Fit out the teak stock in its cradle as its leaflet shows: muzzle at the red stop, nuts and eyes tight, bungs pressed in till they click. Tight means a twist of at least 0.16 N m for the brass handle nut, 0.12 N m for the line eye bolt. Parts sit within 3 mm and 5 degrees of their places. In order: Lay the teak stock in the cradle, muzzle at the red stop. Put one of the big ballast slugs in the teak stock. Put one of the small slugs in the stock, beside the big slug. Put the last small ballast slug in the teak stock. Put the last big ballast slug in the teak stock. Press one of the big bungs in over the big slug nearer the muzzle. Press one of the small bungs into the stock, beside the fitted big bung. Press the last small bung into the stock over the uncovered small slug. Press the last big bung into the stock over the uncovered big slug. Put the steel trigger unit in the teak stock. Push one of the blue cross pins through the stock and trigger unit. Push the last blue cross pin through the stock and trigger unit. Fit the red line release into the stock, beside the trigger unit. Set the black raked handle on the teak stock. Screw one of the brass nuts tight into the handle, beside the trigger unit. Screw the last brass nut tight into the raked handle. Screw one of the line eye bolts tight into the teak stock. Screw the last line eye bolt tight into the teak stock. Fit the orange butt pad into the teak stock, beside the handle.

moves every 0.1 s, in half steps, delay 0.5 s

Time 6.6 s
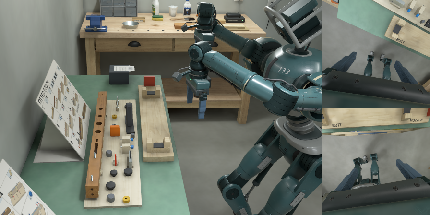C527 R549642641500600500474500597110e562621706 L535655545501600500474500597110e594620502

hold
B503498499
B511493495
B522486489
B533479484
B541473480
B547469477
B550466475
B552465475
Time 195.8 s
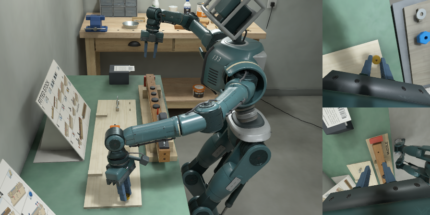C527 R491663702492599490599508507035e544631759 L479708491516598493462500407023e542640508

L535464561502432498500
L537466559502432498500
L535468559502432500500
L535472559502432500500
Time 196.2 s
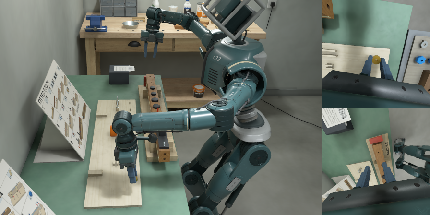C527 R491663702493599490599508507035e544631759 L486696503517599501510499400022e552636503

L535472561502430498500e537494491
L533474559502430498500
L533476559502432498500
L533478559502432498500
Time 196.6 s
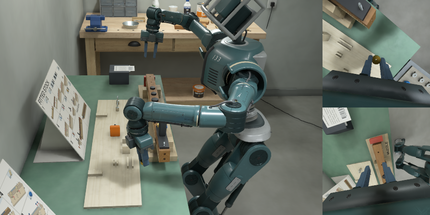C527 R491663702493599490599508507035e544631759 L494689516514599509558500418022e561636500

L533482557502432500500
L532488553502436500500
L525500542502450498500
L514510527502466498500
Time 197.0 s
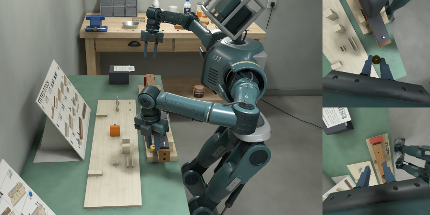C527 R491663702493599490599508507035e544631759 L501683529507599515591500458022e569635498

L507510513500482500500
L504504504500494500500
hold
hold
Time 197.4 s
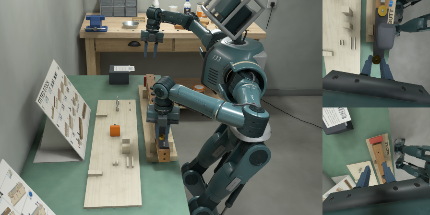C527 R491663702492599490599508507035e544631759 L508680540499599517600500503022e574637497

hold
hold
hold
L499500492
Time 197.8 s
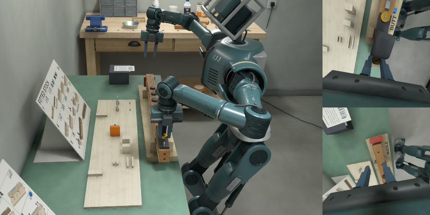C527 R491663702492599490599508507035e544631759 L509682542498598517599500511022e575637497

L499502484498500498500
L501502482
L501502484
L499504490498500500500
L500506498
L500508500
